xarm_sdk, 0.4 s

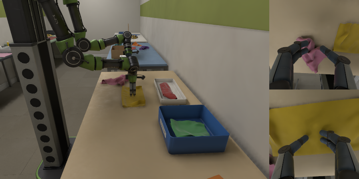R 480 0 25, 0 0 -100, 0 -100 0, 30, tips 0 -24 145, 12 23 146, -12 24 146. L 470 272 131, 9 0 -100, 0 -100 0, 30, tips 0 24 145, 12 -23 146, -12 -23 146. Base. Camera 442 -1074 524, 5 91 -40, 100 -5 0
right.set_servo_cartesian([480.0, 0.0, 25.4, 180.0, 0.0, 0.1])
right.set_gripper_position(202)
right.move_thumb(0.0, -23.9, 145.2)
right.move_index(11.5, 22.7, 146.2)
right.move_middle(-11.5, 23.6, 146.4)
left.set_servo_cartesian([470.4, 272.2, 131.4, 179.9, -5.3, 0.1])
left.set_gripper_position(204)
left.move_thumb(0.0, 24.3, 145.2)
left.move_index(11.5, -23.3, 146.4)
left.move_middle(-11.5, -22.8, 146.3)
base.move(0.0, 0.0, 0.0)

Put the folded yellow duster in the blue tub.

right.set_servo_cartesian([479.8, -0.3, 19.4, 180.0, -0.1, 0.1])
right.set_gripper_position(204)
right.move_thumb(0.0, -24.3, 145.2)
right.move_index(11.5, 22.6, 146.2)
right.move_middle(-11.5, 23.2, 146.3)
left.set_gripper_position(206)
left.move_thumb(0.0, 24.5, 145.2)
left.move_index(11.5, -23.5, 146.4)
left.move_middle(-11.5, -23.6, 146.2)
base.move(-0.1, 0.2, 0.0)
